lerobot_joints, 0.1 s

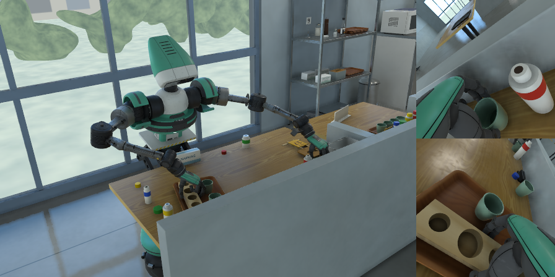R joints 102 57 -103 98 107 -51 -41, 527 -170 26, -2 -9 -100, 28 96 -10, 65, tips 15 6 124, 24 87 125, 7 86 125, -10 40 63, -21 39 55. L joints 76 60 -64 66 61 -48 24, 680 489 44, 8 2 -100, -96 -25 -8, 49, tips 15 -12 125, 24 -77 126, 6 -75 126, -10 -41 66, -21 -39 59. Torso joints 162. Base. Camera 1815 -853 913, -78 48 -39, 54 84 -6
{"right_j1.pos": 101.9, "right_j2.pos": 56.5, "right_j3.pos": -102.6, "right_j4.pos": 98.4, "right_j5.pos": 107.4, "right_j6.pos": -50.5, "right_j7.pos": -40.8, "right_grip.pos": 68, "right_thumb_x.pos": 15.2, "right_thumb_y.pos": 6.3, "right_thumb_z.pos": 124.3, "right_index_x.pos": 24.1, "right_index_y.pos": 86.5, "right_index_z.pos": 125.2, "right_middle_x.pos": 6.7, "right_middle_y.pos": 86.3, "right_middle_z.pos": 125.3, "right_ring_x.pos": -10.1, "right_ring_y.pos": 40.3, "right_ring_z.pos": 63.1, "right_little_x.pos": -21.5, "right_little_y.pos": 39.2, "right_little_z.pos": 55.5, "left_j1.pos": 76.3, "left_j2.pos": 60.3, "left_j3.pos": -63.8, "left_j4.pos": 66.0, "left_j5.pos": 61.1, "left_j6.pos": -47.5, "left_j7.pos": 24.2, "left_grip.pos": 51, "left_thumb_x.pos": 15.0, "left_thumb_y.pos": -12.1, "left_thumb_z.pos": 124.8, "left_index_x.pos": 24.1, "left_index_y.pos": -76.7, "left_index_z.pos": 125.8, "left_middle_x.pos": 6.2, "left_middle_y.pos": -75.5, "left_middle_z.pos": 125.5, "left_ring_x.pos": -10.0, "left_ring_y.pos": -40.5, "left_ring_z.pos": 66.3, "left_little_x.pos": -21.1, "left_little_y.pos": -39.3, "left_little_z.pos": 59.3, "t1.pos": 161.7, "forward.pos": 0.0, "left.pos": 0.0, "turn_left.pos": 0.0}

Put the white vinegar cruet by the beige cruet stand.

{"right_j1.pos": 101.9, "right_j2.pos": 56.5, "right_j3.pos": -102.6, "right_j4.pos": 98.4, "right_j5.pos": 107.4, "right_j6.pos": -50.5, "right_j7.pos": -40.8, "right_grip.pos": 67, "right_thumb_x.pos": 15.2, "right_thumb_y.pos": 7.2, "right_thumb_z.pos": 124.4, "right_index_x.pos": 24.1, "right_index_y.pos": 86.3, "right_index_z.pos": 125.2, "right_middle_x.pos": 6.6, "right_middle_y.pos": 86.4, "right_middle_z.pos": 125.3, "right_ring_x.pos": -10.1, "right_ring_y.pos": 40.3, "right_ring_z.pos": 65.8, "right_little_x.pos": -21.4, "right_little_y.pos": 39.2, "right_little_z.pos": 57.2, "left_j1.pos": 76.2, "left_j2.pos": 60.3, "left_j3.pos": -63.8, "left_j4.pos": 66.1, "left_j5.pos": 61.1, "left_j6.pos": -47.5, "left_j7.pos": 24.2, "left_grip.pos": 50, "left_thumb_x.pos": 15.0, "left_thumb_y.pos": -10.9, "left_thumb_z.pos": 124.7, "left_index_x.pos": 24.1, "left_index_y.pos": -70.7, "left_index_z.pos": 125.8, "left_middle_x.pos": 6.0, "left_middle_y.pos": -76.4, "left_middle_z.pos": 125.4, "left_ring_x.pos": -10.0, "left_ring_y.pos": -40.5, "left_ring_z.pos": 66.4, "left_little_x.pos": -21.6, "left_little_y.pos": -39.4, "left_little_z.pos": 59.3, "t1.pos": 161.7, "forward.pos": -0.1, "left.pos": 0.2, "turn_left.pos": 0.0}
